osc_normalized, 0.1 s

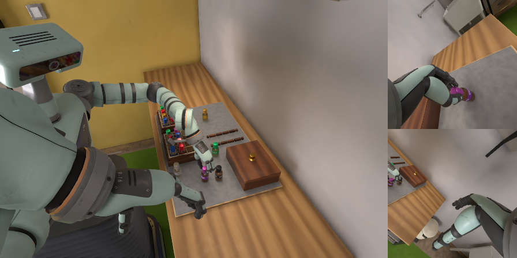R 336 -408 419, 0 0 -100, 100 0 0, 81, tips 13 -10 103, 18 89 104, 3 90 105. L 491 -84 81, 0 0 -100, -49 87 0, 16, tips 13 -23 104, 18 -52 105, 3 -52 106. Base. Camera 360 -557 685, 16 75 -64, 96 -27 -7

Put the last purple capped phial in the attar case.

[0.000, 0.000, 0.000, 0.000, 0.000, 0.000, -1.00, 0.000, 0.000, 0.000, 0.000, 0.000, 0.000, 0.000, 0.000, 0.000, -0.013, 0.072, 0.056, 0.001, 0.000, -0.028, 0.98, 0.000, 0.000, 0.000, 0.000, 0.000, 0.000, 0.000, 0.000, 0.000, 0.000, 0.000, 0.000]
